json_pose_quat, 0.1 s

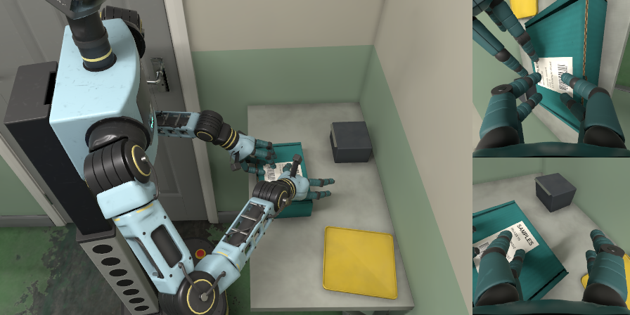R 506 -80 122, 62 53 -58, 71 -69 13, 112, tips 18 -66 131, 19 66 131, -19 66 131, -19 -53 136. L 410 7 114, 70 -20 -69, -66 19 -73, 28, tips 18 22 131, 19 -22 131, -19 -22 131, -19 22 131. Base. Camera 235 -720 1051, 7 63 -77, 98 -17 -5
{"right": {"position": [0.506, -0.080, 0.122], "rotation": [0.124, -0.806, -0.374, -0.442], "gripper": 0.112, "thumb": [0.018, -0.066, 0.131], "index": [0.019, 0.066, 0.131], "middle": [-0.019, 0.066, 0.131], "ring": [-0.019, -0.053, 0.136]}, "left": {"position": [0.410, 0.007, 0.114], "rotation": [0.239, -0.551, 0.735, -0.316], "gripper": 0.028, "thumb": [0.018, 0.022, 0.131], "index": [0.019, -0.022, 0.131], "middle": [-0.019, -0.022, 0.131], "ring": [-0.019, 0.022, 0.131]}, "base": [0.000, 0.000, 0.000]}

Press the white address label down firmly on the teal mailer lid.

{"right": {"position": [0.494, -0.125, 0.119], "rotation": [0.123, -0.804, -0.375, -0.444], "ring": [-0.019, -0.065, 0.131]}, "left": {"position": [0.427, 0.009, 0.109], "rotation": [0.232, -0.549, 0.740, -0.312], "thumb": [0.018, 0.023, 0.131]}}
